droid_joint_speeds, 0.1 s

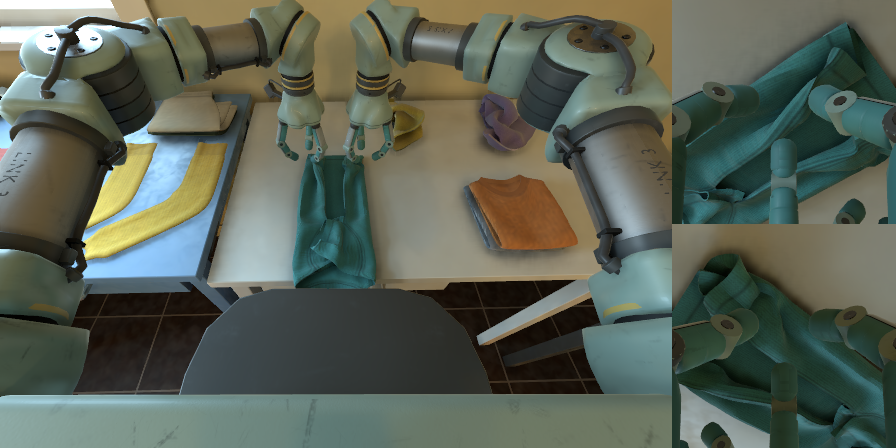R joints 99 13 -103 67 -109 100 9, 598 -67 873, 0 0 -100, -98 -20 0, 36, tips 0 -26 147, 22 13 146, -22 13 147. L joints 98 13 -101 67 -111 102 10, 598 69 873, 0 0 -100, 98 -19 0, 35, tips 0 26 147, 22 -13 147, -22 -13 147. Torso joints 261. Base. Head 0 54. Camera 100 0 1286, 58 0 -82, 0 -100 0

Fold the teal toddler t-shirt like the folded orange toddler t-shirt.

[-0.04, -0.17, -0.08, -0.42, 0.09, 0.00, -0.83, 0.75, 0.000, 0.000, 0.000, 0.000, 0.000, 0.000, 0.000, 0.000, 0.000, -0.03, -0.20, -0.08, -0.46, 0.10, -0.01, -0.85, 0.75, 0.000, 0.000, 0.000, 0.000, 0.000, 0.000, 0.000, 0.000, 0.000, 0.000, 0.000, 0.000, 0.00, 0.00, 0.00]
